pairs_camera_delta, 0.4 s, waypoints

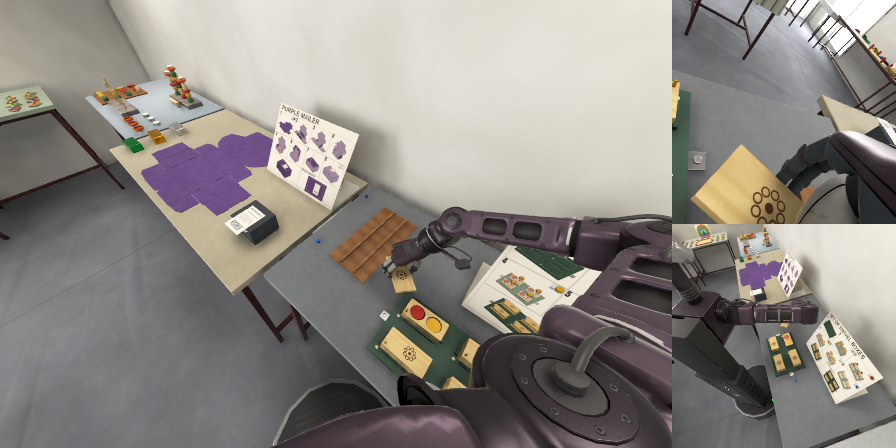R 174 131 607, 1 65 76, -99 9 -7, 47, tips 13 8 104, 20 68 105, 5 68 105, -8 36 47, -18 36 42. Base. Camera 647, 0 -66 -75

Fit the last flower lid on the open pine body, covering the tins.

position x=+22 y=+37 z=-28 rotation rx=-0.4 ry=-18.2 rz=-20.7 grip=-15 thumb thumb_x=+0 thumb_y=+19 thumb_z=-2 index index_x=-1 index_y=-8 index_z=-1 middle middle_x=+0 middle_y=-10 middle_z=-2 ring ring_x=+0 ring_y=-1 ring_z=+0 little little_x=+0 little_y=+0 little_z=+0 | base forward=+0 left=+0 turn_left=+0.0
